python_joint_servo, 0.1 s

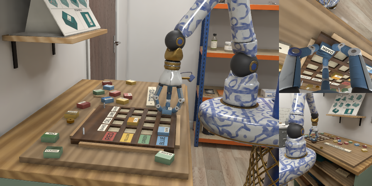R joints -35 11 -2 128 3 37 -60, 362 197 57, 5 6 -100, 0 100 6, 40, tips 0 -28 146, 24 14 146, -25 14 146. Torso joints 543. Base. Camera 334 1241 418, 12 -95 -28, -99 -14 3
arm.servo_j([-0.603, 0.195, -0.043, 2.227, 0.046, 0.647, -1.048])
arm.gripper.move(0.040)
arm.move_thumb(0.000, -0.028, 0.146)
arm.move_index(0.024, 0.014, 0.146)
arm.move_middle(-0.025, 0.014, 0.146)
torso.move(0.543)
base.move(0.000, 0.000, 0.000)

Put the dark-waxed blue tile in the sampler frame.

arm.servo_j([-0.610, 0.242, -0.044, 2.167, 0.032, 0.726, -1.029])
arm.gripper.move(0.026)
arm.move_index(0.022, 0.014, 0.145)
arm.move_middle(-0.022, 0.014, 0.145)
